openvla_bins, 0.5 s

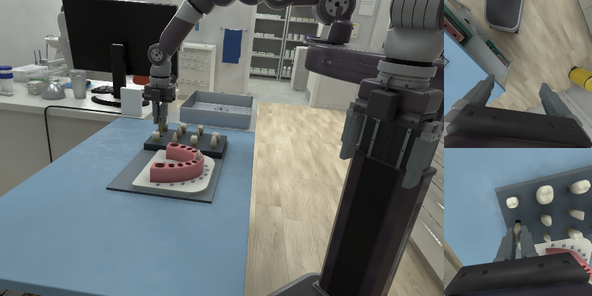R -216 -96 1083, -8 92 38, 99 13 -11, 16. L 239 24 480, -8 92 39, 56 36 -75, 94. Base. Camera 439, 8 -92 -39

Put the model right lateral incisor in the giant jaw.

158 103 65 126 160 142 1 128 128 128 128 128 128 255 128 128 128
